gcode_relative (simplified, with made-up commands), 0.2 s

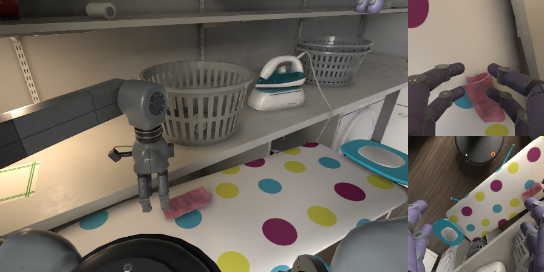R 449 -52 465, 0 0 -100, 0 100 0, 151, tips 22 -87 176, 22 87 176, -22 87 176, -22 -87 176. L 472 404 22, 0 0 -100, 94 34 0, 36, tips 22 27 176, 22 -28 176, -22 -28 176, -22 28 176. Camera 15 187 464, 86 17 -47, 19 -98 -1

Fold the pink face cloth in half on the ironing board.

T2 G91 G1 X0.3 Y0.8 Z-6.1 A0.0 B-1.4 C-0.3 S21.0
T2 M100 (thumb) 0.0 -2.5 -2.9
T2 M100 (index) 0.0 6.0 -4.0
T2 M100 (middle) 0.0 6.1 -4.0
T2 M100 (ring) 0.0 -5.2 -3.9
